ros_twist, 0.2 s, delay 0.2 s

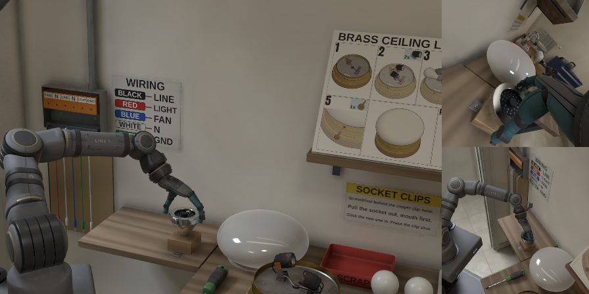R 427 284 96, 9 3 -100, 74 -67 5, 81, tips 13 -16 101, 17 94 101, 3 95 102. Base. Camera 89 -1191 800, 27 91 -32, 96 -27 3

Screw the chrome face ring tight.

twist: {linear: {x: 0.006, y: 0.001, z: -0.001}, angular: {x: -0.02, y: 0.04, z: 0.00}}
gripper: {position: 0.081}
thumb: {thumb_x: 0.000, thumb_y: 0.000, thumb_z: 0.000}
index: {index_x: 0.000, index_y: 0.000, index_z: 0.000}
middle: {middle_x: 0.000, middle_y: 0.000, middle_z: 0.000}
cmd_vel: {linear: {x: 0.000, y: 0.000}, angular: {z: 0.00}}
